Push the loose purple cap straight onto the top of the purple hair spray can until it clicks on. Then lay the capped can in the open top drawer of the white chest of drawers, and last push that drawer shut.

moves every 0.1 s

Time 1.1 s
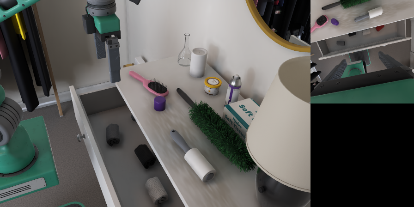C539 R471609418500600500540500408110e387581422

R500500500500500500460
R502504503500500499460
R504510508500499497460
R508519516500498493500
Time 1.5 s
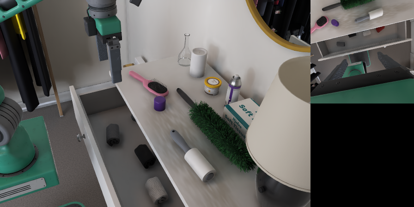C539 R472611420503600500541499409099e386581422

R511528524501498490462
R514535530501498487500
R517539533502497485500
R518542536504497484500
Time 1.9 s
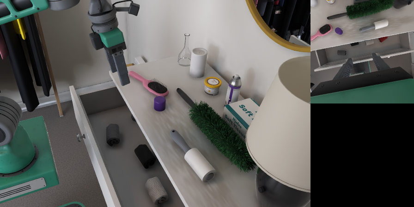C539 R477623430517598501543493410068e376581422

R518543538505498485500
R517542540505498485500
R518541538506498485500
R517541538507498485500
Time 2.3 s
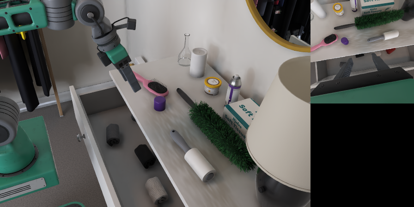C539 R485642447539592509543490410066e369583419

R517542538508498485500
R517542538509499486500
R517541538510499486500
R517541539511499486500
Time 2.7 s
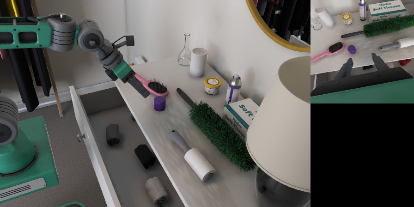C539 R491657460553583518543492410066e368585417

R517541538511499487500
R515538535511499488500
R514534532510499489500
R510527526508499491500
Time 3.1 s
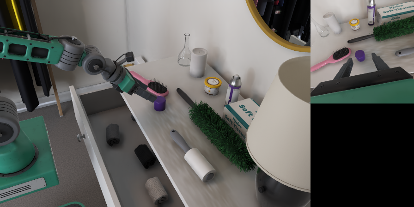C539 R498674475566569530543498410066e376586419

R508520518506499494500
R505511510504499496500
R502504504
hold
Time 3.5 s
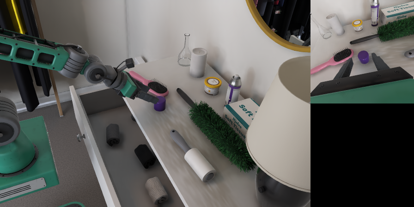C539 R499678479569564534544500410066e381586421

hold
hold
R505506502
R509511503
R513517505
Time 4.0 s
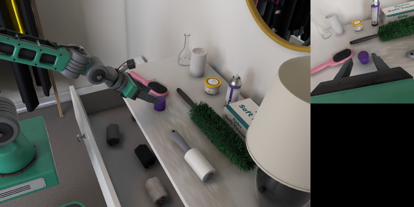C539 R501680480569564534544500410066e383586423

R515520506
R516522507
R516522507
R512517505
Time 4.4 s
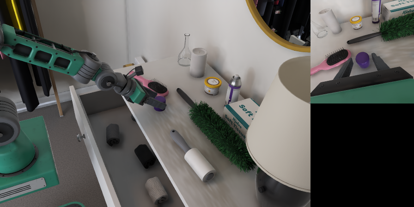C539 R508688482569564533544500410066e393588428

R508513504
R505506502
hold
hold
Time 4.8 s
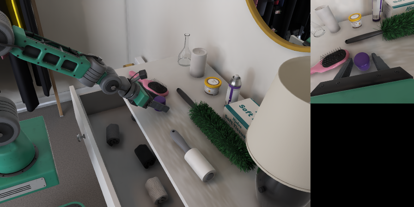C539 R510692483569564533544500410066e397589429

R500499500500500500460
R500500501500500500460
R500500500500500500460
R500500500
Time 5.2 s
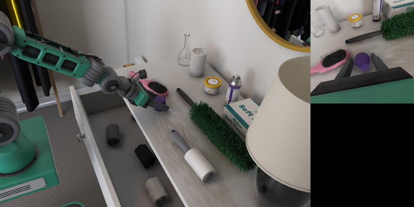C539 R510691483569564534544500410062e397589429

R500500500500500500460
R500500500500500500460
R500498500500500500490
R503492500500500500490
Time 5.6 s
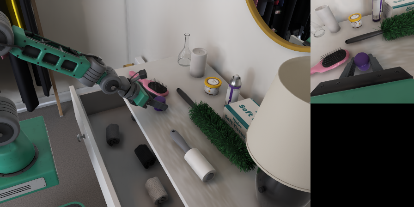C539 R510691483569564533544500410045e397589429

R506483500500500500490
R511472500500500500490
R514463500
R518456501
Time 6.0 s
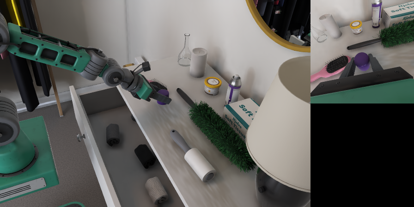C539 R513683483569564534544500410045e395588428

R522451501
R527453500500501500500
R534457500500502500500
R541464501500503500500
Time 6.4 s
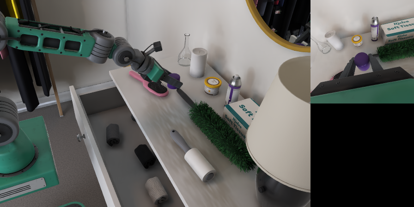C539 R522665484569564533543500410045e396586428

R546471501500503500500
R550478501500503499500
R553481501500503499500
R554485501500503499500
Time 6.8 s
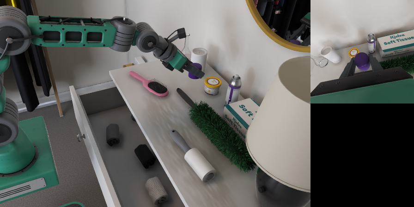C539 R544653484570565530539500408045e410590432

R554486501501503499500
R554489500501503499500
R554492501500503499500
R549495501500503499500
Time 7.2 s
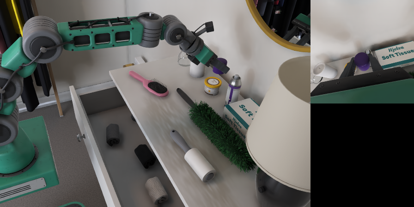C539 R565648484571565527536500407045e428599437

R543498501
R532499500
R522500501501501499500
R511500501
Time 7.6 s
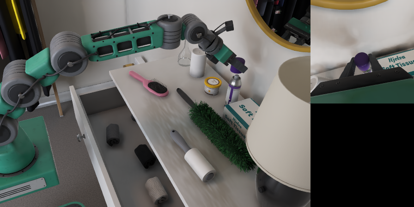C539 R579648484572565526534500406045e441611439

hold
hold
hold
hold
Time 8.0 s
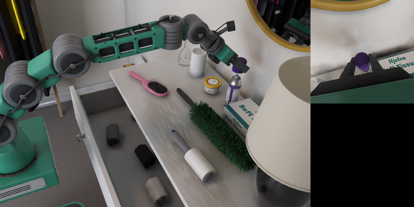C539 R580648484572564526533501406045e442612440

R499507499
R497515498
R498522498
R499523499
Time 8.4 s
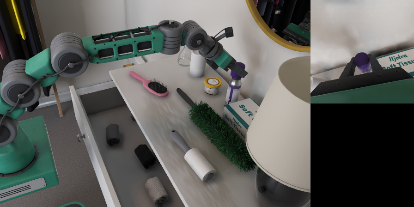C539 R579653484572564526533501406045e441611439

R500523500
R500522500
R499520500
R500519500
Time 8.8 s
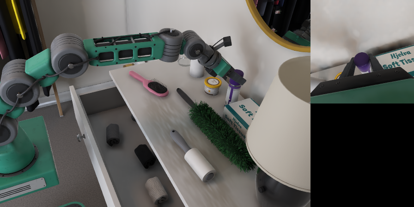C539 R579660484573564526533500406046e441612439

R499521500
R499526500499500502500
R500527500
hold
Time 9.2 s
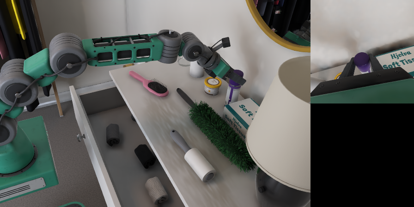C539 R579661484574562526533500406047e441611439

R499523500
R499517500
R499509500
R500501500
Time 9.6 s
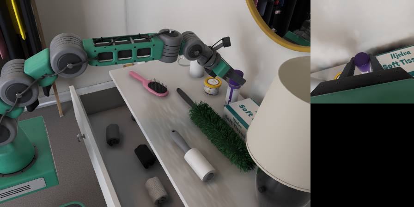C539 R579661484573563526533500406047e441611439

R500496501
R499493500
R499492500
R500495500
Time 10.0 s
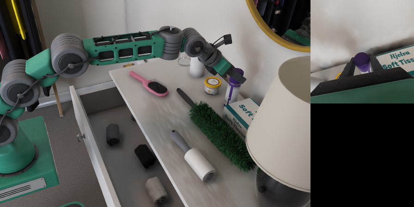C539 R579659484572565525533500406047e441612439

hold
hold
hold
hold
R500505500
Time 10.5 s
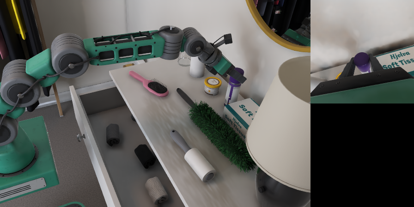C539 R579659484572564525533500406047e441612440

R499509500500500500521
R499508500
hold
hold
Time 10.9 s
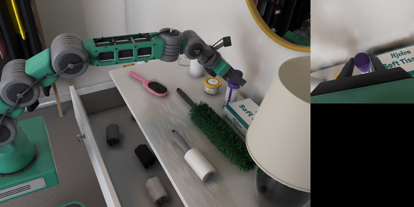C539 R579661484572564525533500406059e441612440

hold
hold
R500501500
R500507500
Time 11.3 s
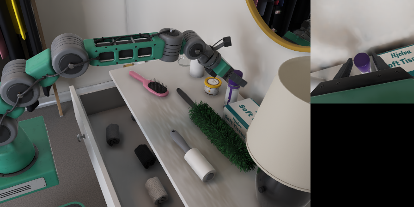C539 R579661484572564525533500406068e441612440

R500514499
R499522499
R499526499
R499524500
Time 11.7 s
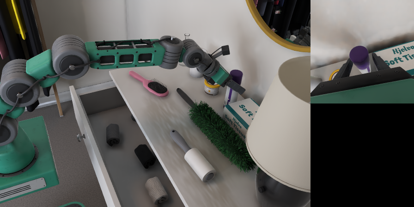C539 R579670484572564525533500406068e441613440

R500517500
R500509500
hold
hold
R500500500500500500460
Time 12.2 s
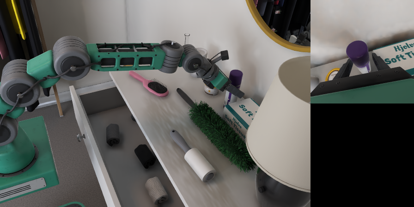C539 R579674484572564525533500406068e442614440

R500500500500500500460
R500500500500500500460
R500500500500500500460
R500500500500500500460
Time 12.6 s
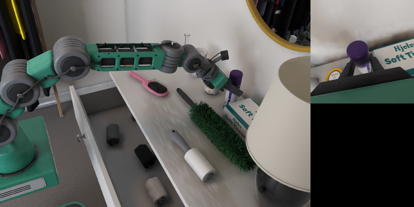C539 R579674484572564525533500406047e442614440

R500500500500500500460
R500498500500500500490
R499491500500500500490
R499481500500500500490
R499466500
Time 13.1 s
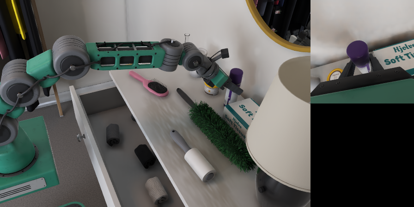C539 R579671484572565525533500406047e441613440

R499455499
R498446499
R497442498
R492443497496498500500
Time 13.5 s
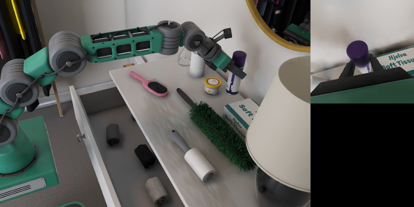C539 R578654483572565525533500406047e440609439

R486449493492497500500
R477463490487495500500
R471480486484494501500
R468500485482492502500
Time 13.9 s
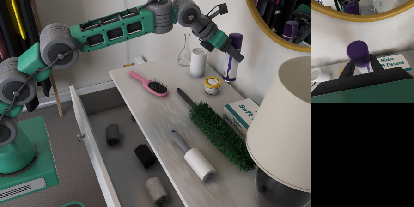C539 R570635480570568520539486409047e434603439

R468509484481492502500
R467515484481492503500
R468514484481492503500
R468515484481491504500
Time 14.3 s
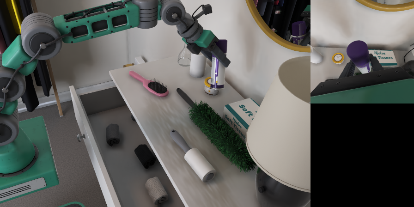C539 R557639474567574510550465420047e424596438

R468515484481491504500
R468515484482492505500
R468515484482491505500
R468514484482491505500
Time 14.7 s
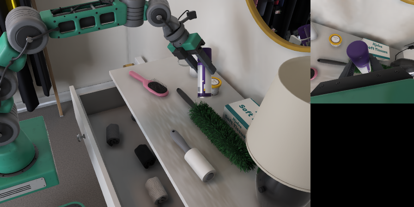C539 R544645468562578499561451438047e416591437

R467514484482491506500
R467514484482491507500
R467515484482491507500
R467515484483491507500
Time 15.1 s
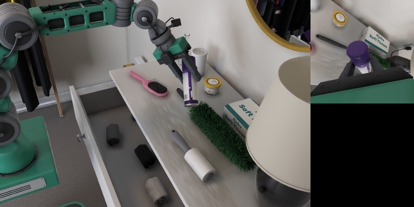C539 R532650461556582487572444459047e409588437

R467514484483490507500
R468514483483490508500
R467514483483491509500
R467514484484491509500
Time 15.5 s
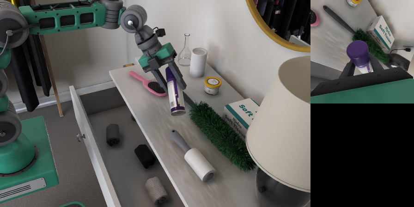C539 R520655456552583478581444480047e404587436

R467514484484491509500
R467513484484490510500
R467514484484491511500
R467513483484491511500
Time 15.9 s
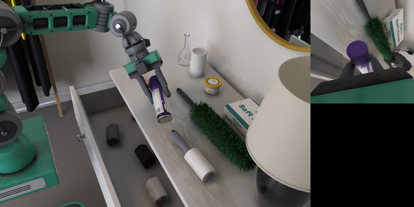C539 R506660449544583465589455504047e400585435

R467513483485491511500
R466513483485491512500
R467514484485491512500
R467514484486491513500
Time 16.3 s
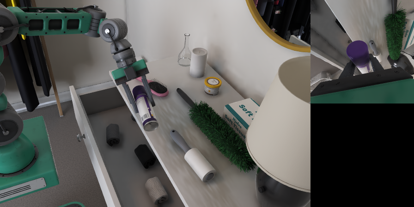C539 R492665443536581454593472524047e397585435

R467515484486492513500
R467523484487492513500
R470532486488493513500
R478540489492495510500
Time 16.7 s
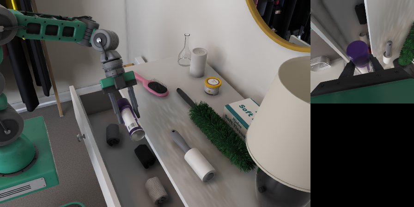C539 R479674437528578444593493537047e396585436

R487541493495497506500
R494534497
R498523499
R499512500
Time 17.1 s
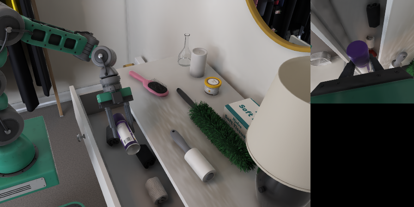C539 R476687436525576441592500540047e399588439

hold
hold
hold
hold
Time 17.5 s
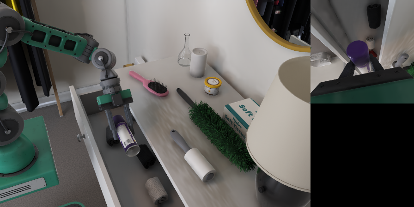C539 R476689436526577441592500540047e399588439

R500507500
R500516500
R500528500
R501537500
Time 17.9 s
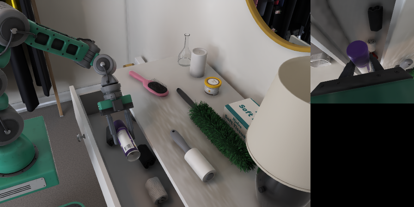C539 R476697436525577441592500540047e401589441

R500546500
R500550500
R500552500
R499552500
